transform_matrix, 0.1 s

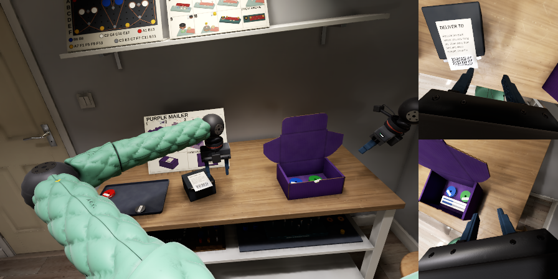R 800 -245 170, 38 37 -85, 63 -77 -6, 40. L 743 331 131, 3 0 -100, 14 -99 1, 63. Base. Camera -25 245 675, 88 12 -45, 8 -99 -11
right matrix: 0.678 0.629 0.380 0.800 0.509 -0.775 0.374 -0.245 0.530 -0.061 -0.846 0.170; gripper: 0.040
left matrix: 0.990 0.138 0.033 0.743 0.138 -0.990 -0.004 0.331 0.032 0.008 -0.999 0.131; gripper: 0.063
base: 0.000 0.000 0.000

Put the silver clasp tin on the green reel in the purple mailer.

left matrix: 0.990 0.138 0.026 0.731 0.138 -0.990 0.002 0.397 0.027 0.001 -1.000 0.131
